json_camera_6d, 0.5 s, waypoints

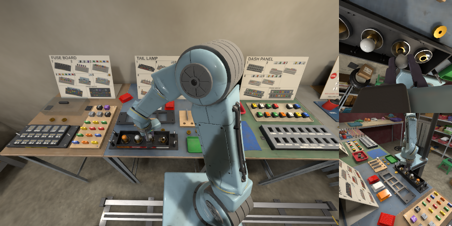R -117 125 616, 1 66 75, 84 -41 36, 24. Base. Camera 615, 0 -66 -76
{"arm": {"position": [-0.117, 0.125, 0.616], "rotation": [-0.549, -0.626, 0.554, 0.836, -0.415, 0.359], "gripper": 0.024}, "base": [0.000, 0.000, 0.000]}

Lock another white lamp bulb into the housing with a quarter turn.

{"arm": {"position": [-0.117, 0.136, 0.633], "rotation": [-0.378, -0.693, 0.613, 0.926, -0.286, 0.247], "gripper": 0.014}, "base": [0.000, 0.000, 0.000]}
